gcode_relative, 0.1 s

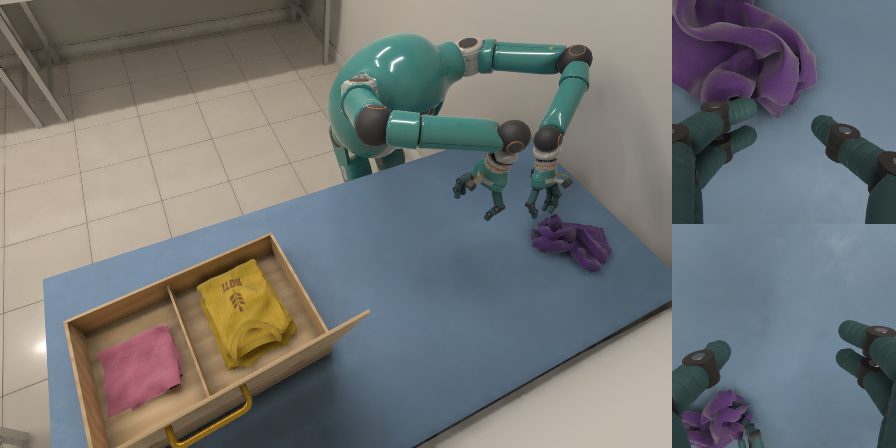R 542 -175 241, 0 -1 -100, -100 -6 0, 78, tips 0 -48 145, 12 47 146, -12 47 147. L 620 118 95, 48 -4 -88, -9 -100 0, 40, tips 0 29 145, 12 -28 147, -12 -28 146. Base. Camera 840 -869 1030, -45 36 -82, 55 83 5

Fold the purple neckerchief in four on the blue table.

T1 G91 G1 X0.0 Y0.0 Z0.0 A0.0 B0.0 C0.0 S79.5
T2 G91 G1 X1.0 Y0.0 Z-2.0 A0.0 B0.0 C0.0 S39.2
